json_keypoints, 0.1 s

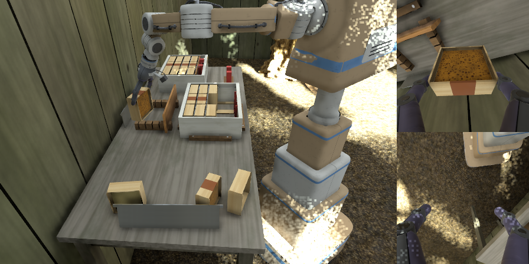R 339 -312 236, 0 0 -100, 16 99 0, 111, tips 0 -64 146, 0 64 146. L 419 660 249, 30 23 -92, -61 80 0, 103, tips 0 60 147, 0 -59 147. Base. Camera -513 956 728, 70 -42 -58, -54 -84 -4
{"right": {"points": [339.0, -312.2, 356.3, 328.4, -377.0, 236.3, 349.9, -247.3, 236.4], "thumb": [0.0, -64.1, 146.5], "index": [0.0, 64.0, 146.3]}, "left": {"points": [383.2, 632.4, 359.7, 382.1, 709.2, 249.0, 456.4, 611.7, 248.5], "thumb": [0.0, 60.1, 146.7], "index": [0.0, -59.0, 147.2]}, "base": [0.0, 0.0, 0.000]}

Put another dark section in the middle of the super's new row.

{"right": {"points": [338.6, -312.3, 356.5, 328.1, -376.9, 236.4, 349.5, -247.6, 236.5], "thumb": [0.0, -64.0, 146.5], "index": [0.0, 63.7, 146.3]}, "left": {"points": [381.1, 577.8, 359.7, 382.7, 648.8, 249.0, 450.8, 565.6, 248.9], "thumb": [0.0, 46.2, 147.9], "index": [0.0, -37.5, 148.3]}}
